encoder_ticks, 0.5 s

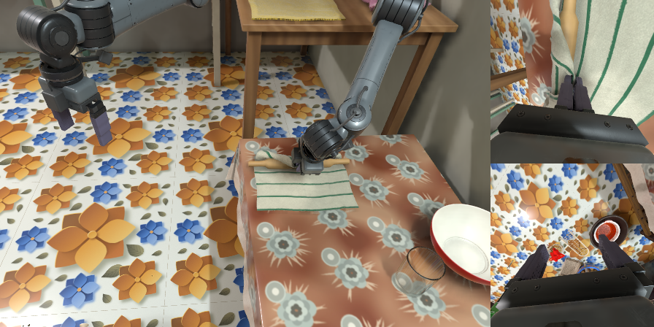R joints 17 2 6 78 4 -96 -10, 532 -309 243, 0 0 -100, 0 100 0, 94. L joints -10 -8 1 69 -32 -82 -33, 211 97 38, -41 -22 -89, 78 41 -46, 7. Torso joints 372. Base. Camera 890 206 698, -66 -27 -70, -42 91 4
2247,2074,2117,2937,2091,958,1931,94,1931,1954,2063,2834,1684,1112,1678,7,372,0,0,2048

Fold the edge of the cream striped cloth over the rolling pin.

2247,2074,2118,2937,2090,958,1931,94,1941,1954,2068,2816,1686,1117,1674,14,372,0,0,2048
